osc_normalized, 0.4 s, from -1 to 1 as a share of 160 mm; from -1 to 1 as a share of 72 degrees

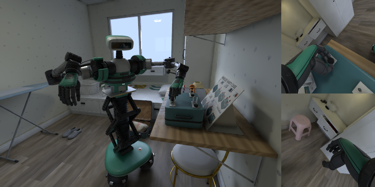R 423 -490 1116, 1 1 -100, 82 -57 0, 42, tips 15 18 125, 21 75 125, 4 76 125, -12 76 122, -28 78 109. L 560 91 1015, 2 -1 -100, -25 97 -2, 29, tips 18 -25 124, 23 -73 126, 5 -66 125, -10 -42 57, -22 -41 51. Base. Camera 1103 -626 1336, -75 59 -30, 63 78 -4

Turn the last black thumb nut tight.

[0.000, 0.000, 0.000, 0.000, 0.000, 0.000, 0.12, 0.000, 0.000, 0.000, 0.000, 0.000, 0.000, 0.000, 0.000, 0.000, 0.000, 0.000, 0.000, 0.000, 0.000, 0.000, -0.020, -0.007, 0.054, 0.005, 0.009, -0.006, 0.30, -0.007, -0.005, 0.000, 0.004, 0.022, 0.000, 0.005, -0.007, 0.002, 0.001, 0.005, 0.034, 0.004, 0.005, 0.030, 0.000, 0.000, 0.000]
